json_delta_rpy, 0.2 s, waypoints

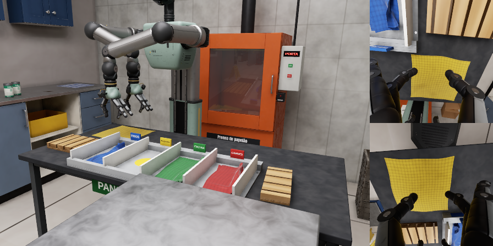R 361 1 130, 0 0 -100, -20 98 0, 57, tips 0 -38 145, 23 95 135, 0 37 147, -23 103 129. L 539 27 130, 0 0 -100, 20 -98 0, 58, tips 0 39 145, 23 -102 129, 0 -37 147, -23 -102 130. Base. Camera 1461 1194 460, -77 -59 -25, -61 79 1

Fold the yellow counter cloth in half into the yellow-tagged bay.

{"right": {"position": {"x": 1.7, "y": 0.5, "z": -0.7}, "rotation": {"roll": -0.1, "pitch": 0.1, "yaw": 0.0}, "grip": 0.46, "thumb": {"thumb_x": 0.0, "thumb_y": -0.3, "thumb_z": -0.2}, "index": {"index_x": 0.0, "index_y": 4.6, "index_z": -4.1}, "middle": {"middle_x": 0.0, "middle_y": 0.2, "middle_z": 0.0}, "ring": {"ring_x": 0.0, "ring_y": 0.1, "ring_z": -0.1}}, "left": {"position": {"x": 1.6, "y": 0.7, "z": -1.0}, "rotation": {"roll": -0.1, "pitch": 0.1, "yaw": 0.0}, "thumb": {"thumb_x": 0.0, "thumb_y": -0.3, "thumb_z": 0.0}, "index": {"index_x": 0.0, "index_y": -0.5, "index_z": 0.0}, "middle": {"middle_x": 0.0, "middle_y": 0.3, "middle_z": 0.0}, "ring": {"ring_x": 0.0, "ring_y": -0.4, "ring_z": -0.2}}, "base": {"forward": -21.9, "left": -30.7, "turn_left": -0.3}}
